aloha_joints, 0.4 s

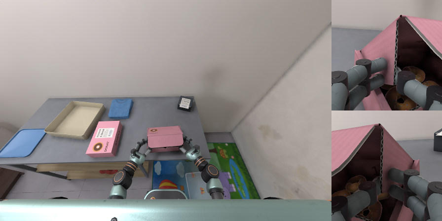R joints -28 -3 100 99 -32 -11, 434 -96 105, 85 51 -15, 49 -86 -14, 1, tips 0 -9 146, 12 9 146, -12 9 147. L joints -33 -6 104 103 -27 -17, 420 120 105, 90 -40 -16, -38 -91 13, 0, tips 0 9 146, 12 -7 146, -12 -9 147. Torso joints 786. Base. Head 0 50. Camera 123 10 768, 64 0 -77, 0 -100 1
[-0.572, -0.108, 1.809, 1.792, -0.463, -0.300, 0.00, 0.000, 0.009, 0.146, 0.012, -0.007, 0.146, -0.012, -0.009, 0.147, -0.487, -0.057, 1.753, 1.719, -0.559, -0.185, 0.01, 0.000, -0.009, 0.146, 0.012, 0.009, 0.146, -0.012, 0.009, 0.147, 0.786, 0.000, 0.000, 0.000, 0.001, 0.874]

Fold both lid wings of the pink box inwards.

[-0.567, -0.106, 1.803, 1.776, -0.468, -0.281, 0.00, 0.000, -0.007, 0.137, 0.012, 0.003, 0.141, -0.012, 0.006, 0.141, -0.482, -0.056, 1.752, 1.703, -0.566, -0.168, 0.08, 0.000, -0.013, 0.145, 0.012, 0.014, 0.146, -0.012, 0.015, 0.146, 0.786, 0.000, 0.000, 0.000, 0.000, 0.874]
